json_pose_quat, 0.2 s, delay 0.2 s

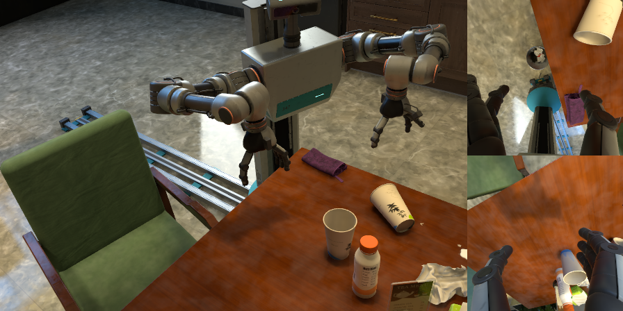R 535 -420 210, 11 2 -99, -4 100 2, 109, tips 0 -65 145, 23 62 147, 0 62 147, -23 62 147. L 567 31 167, 1 1 -100, 0 -100 -1, 119, tips 0 69 145, 23 -103 129, 0 -68 147, -23 -103 129. Base. Camera 1441 -892 1050, -74 31 -60, 46 88 -11
{"right": {"position": [0.535, -0.420, 0.210], "rotation": [0.054, -0.018, 0.998, 0.010], "gripper": 0.109, "thumb": [0.000, -0.065, 0.145], "index": [0.023, 0.062, 0.147], "middle": [0.000, 0.062, 0.147], "ring": [-0.023, 0.062, 0.147]}, "left": {"position": [0.567, 0.031, 0.167], "rotation": [0.003, -1.000, 0.000, -0.006], "gripper": 0.119, "thumb": [0.000, 0.069, 0.145], "index": [0.023, -0.103, 0.129], "middle": [0.000, -0.068, 0.147], "ring": [-0.023, -0.103, 0.129]}, "base": [0.000, 0.000, 0.000]}

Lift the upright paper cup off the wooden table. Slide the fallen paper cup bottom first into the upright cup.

{"right": {"position": [0.576, -0.400, 0.192], "rotation": [0.181, -0.062, 0.981, 0.035], "gripper": 0.104, "thumb": [0.000, -0.062, 0.145], "index": [0.023, 0.059, 0.147], "middle": [0.000, 0.059, 0.147], "ring": [-0.023, 0.059, 0.147]}, "left": {"position": [0.594, -0.008, 0.164], "rotation": [0.007, -0.999, 0.012, -0.033], "gripper": 0.101, "thumb": [0.000, 0.059, 0.148], "index": [0.023, -0.099, 0.132], "middle": [0.000, -0.050, 0.150], "ring": [-0.023, -0.101, 0.131]}}
